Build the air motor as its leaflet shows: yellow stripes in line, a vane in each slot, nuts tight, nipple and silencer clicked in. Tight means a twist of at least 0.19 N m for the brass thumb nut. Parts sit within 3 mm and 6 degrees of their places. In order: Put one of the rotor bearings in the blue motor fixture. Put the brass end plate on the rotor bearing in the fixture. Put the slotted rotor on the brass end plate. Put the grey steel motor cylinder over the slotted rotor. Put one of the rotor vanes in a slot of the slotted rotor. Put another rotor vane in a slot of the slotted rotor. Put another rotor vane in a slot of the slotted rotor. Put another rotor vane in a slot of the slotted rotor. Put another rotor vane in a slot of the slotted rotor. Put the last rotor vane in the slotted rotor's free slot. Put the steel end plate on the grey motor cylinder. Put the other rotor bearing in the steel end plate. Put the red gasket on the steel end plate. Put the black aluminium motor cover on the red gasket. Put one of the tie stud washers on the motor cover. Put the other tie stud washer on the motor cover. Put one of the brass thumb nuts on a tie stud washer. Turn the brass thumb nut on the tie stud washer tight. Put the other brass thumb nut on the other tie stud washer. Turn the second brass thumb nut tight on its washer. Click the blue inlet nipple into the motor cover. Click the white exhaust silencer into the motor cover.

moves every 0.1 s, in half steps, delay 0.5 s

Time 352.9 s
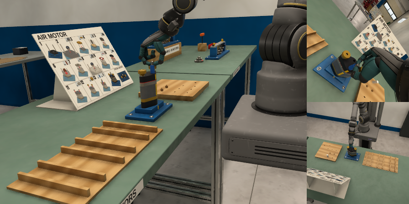C517 R498538477499600500409499541003t515527591i515548592m506538555e588456443

R500520500t501514495i501487494
Ri500487493
hold
hold
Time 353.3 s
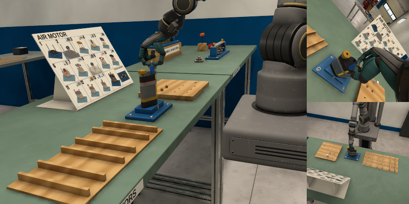C517 R498538477498600500409498541004t515527589i516548591m506538553e587456443

R500516500
R500510500
R500506500
R500500500
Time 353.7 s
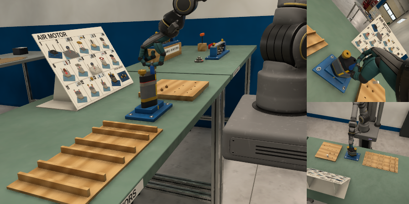C517 R498539477498600500409498541004t515526589i517548591m506538553e587456443

R500496500
R500494500
R500494500
R498494501t502514492i502486491
hold
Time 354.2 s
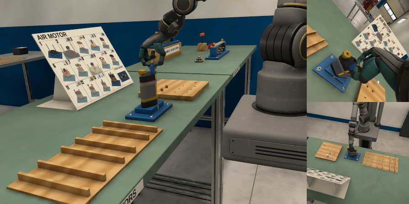C517 R498538477499600500409499541004t515526590i517548591m506538553e588456443

hold
hold
hold
hold
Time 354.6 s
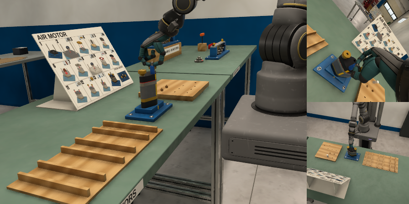C517 R498538477499600500409499541003t515527591i516548592m506538553e589456443

hold
R500494503t501508496i502493496
Rt499500500i500499500
R501492502t500499500i500501500
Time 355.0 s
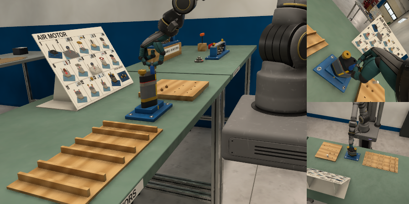C517 R498538477499600500409499541003t514527591i515547592m506538553e588456443

R500490500t500498500i499502500
R500474500t500497500i499504500
R500452500t500493500i499509499m500499504
R500420503t500494499i499509499m500500505
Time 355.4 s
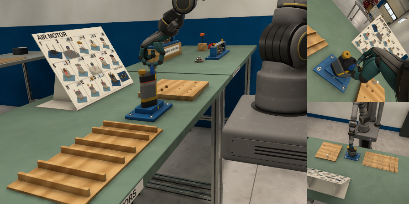C517 R498537477499600500409499541003t514527591i516547593m506538553e589456443

R501400502t500497499m500500505e538510504
R500402500m499500505e531508502
R500418500m499500504
R498448501m500500503
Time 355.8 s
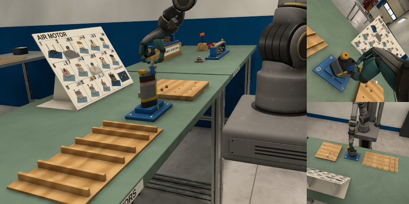C517 R498534477499600500409499541008t514524591i515551592m506537554e591457443

Rm500500502
R498490501
hold
hold
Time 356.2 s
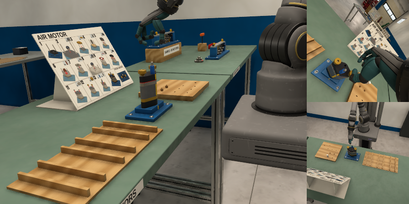C517 R498519477499600500409499541014t514521590i514558591m505537560e596458444

hold
hold
R499500506498500501500
R498498511496500501500
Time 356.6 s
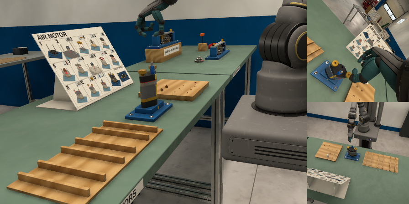C517 R498515477499600500409499541014t514521590i514558591m505537562e597458444

R498494517494502502500
R496494525490502503500
R496492535488502504500e494506525
R496494545484502505500e492508533
R495494554482504506500e489508538
R494498562481504504500e484508539
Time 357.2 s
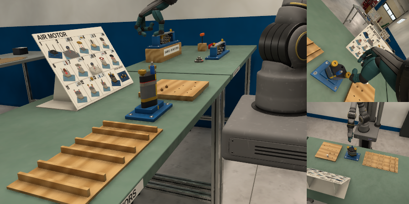C517 R498515478498600498409499542014t514521590i514558591m505537562e597458445

R496504571481506504500e478510541
R498510577481506504500e474512542
R501516584481506504500e471514544
R502522589482504503500e465514544
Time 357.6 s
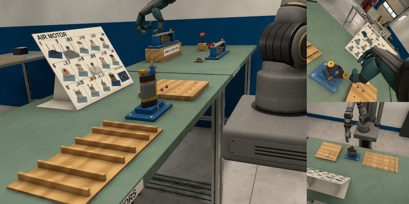C517 R497514485495599489410501543014t514521590i514558591m505537562e595459449

R504526592487504502500e461514542
R505530594488504501500e456514538
R507532597e452516533
R509532596499504498500e447516530
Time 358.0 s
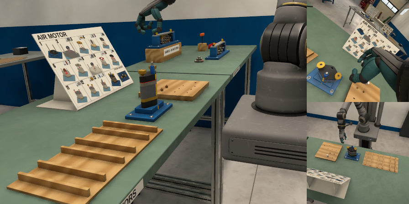C517 R496515495493598479411504545014t514521590i514558591m505537562e592461456

R511528594503504498500e445514524
R512522589508502497500e446512518
R511512584512500496500e445512514
R510504577516498495500e446512508
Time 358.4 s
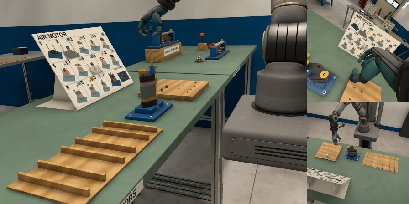C517 R497520512492595471412506546014t514521590i514558591m505537562e585464463

R508494571521498494500e450510503
R505486564522496493500e452508499
R501478554524494495500e455506496
R499472546524492495500e458506494
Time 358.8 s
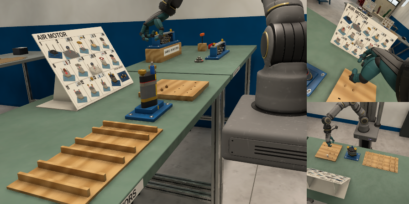C517 R499523524493596474412506547014t514521590i514558591m505537562e576466467

R498470537522492496500e464504492
R496470531519494496500e471504492
R494472522518494497500e477502492
R495476516513496498500e482502493
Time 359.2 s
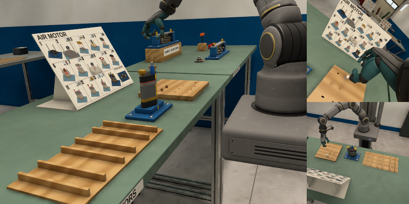C517 R500522535496599485411504546014t514521590i514558591m505537562e568468467

R497484510510496497500
hold
hold
R498498501
